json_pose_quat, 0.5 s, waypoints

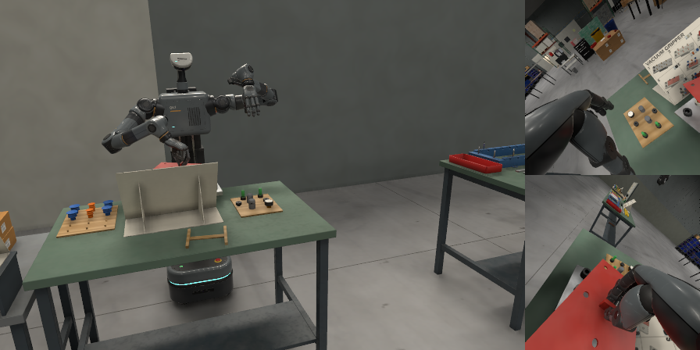R 513 -64 202, 1 0 -100, 27 96 0, 2, tips 16 37 123, 24 56 124, 6 56 124, -14 43 56. L 477 296 426, 0 0 -100, -100 0 0, 96, tips 17 13 122, 29 -106 123, 6 -107 125, -18 -107 121. Base. Camera 2418 -129 692, -93 23 -29, 25 97 -4
{"right": {"position": [0.513, -0.064, 0.202], "rotation": [0.004, 0.138, 0.990, 0.001], "gripper": 0.002, "thumb": [0.016, 0.037, 0.123], "index": [0.024, 0.056, 0.124], "middle": [0.006, 0.056, 0.124], "ring": [-0.014, 0.043, 0.056]}, "left": {"position": [0.477, 0.296, 0.426], "rotation": [0.000, 0.707, -0.707, -0.001], "gripper": 0.096, "thumb": [0.017, 0.013, 0.122], "index": [0.029, -0.106, 0.123], "middle": [0.006, -0.107, 0.125], "ring": [-0.018, -0.107, 0.121]}, "base": [0.000, 0.000, 0.000]}

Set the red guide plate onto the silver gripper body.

{"right": {"position": [0.513, -0.063, 0.204], "rotation": [0.004, 0.134, 0.991, 0.001], "gripper": 0.000, "thumb": [0.019, 0.059, 0.114], "index": [0.023, 0.042, 0.119], "middle": [0.006, 0.045, 0.119], "ring": [-0.013, 0.042, 0.057]}, "left": {"position": [0.476, 0.298, 0.426], "rotation": [0.000, 0.707, -0.707, 0.000]}, "base": [0.000, 0.000, -0.108]}
